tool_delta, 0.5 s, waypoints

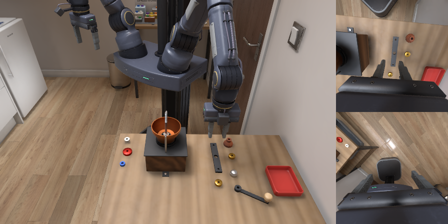R -341 372 970, 0 100 0, -79 0 61, 110. L 174 558 606, -1 100 0, 100 1 -1, 37. Base. Camera 1500, 0 61 80, 100 0 0

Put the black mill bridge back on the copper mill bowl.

R500500500 L500511577500500500500 B500500500
